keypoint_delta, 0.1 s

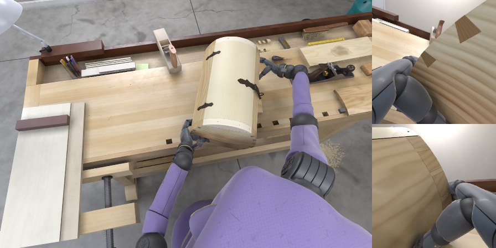R 344 862 679, -81 57 -14, -24 -11 96, 83, tips 19 -11 104, 26 92 106, 7 92 106. L 67 871 365, 69 57 46, 61 -11 -79, 83, tips 18 20 100, 26 -92 106, 7 -92 106. Camera 1901, 1 91 41, 100 -1 0

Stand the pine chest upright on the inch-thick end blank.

R503507504495497525508505468t505516503i500464499m500500500 L506498493478501532526494470t518464506i500536499m500500500
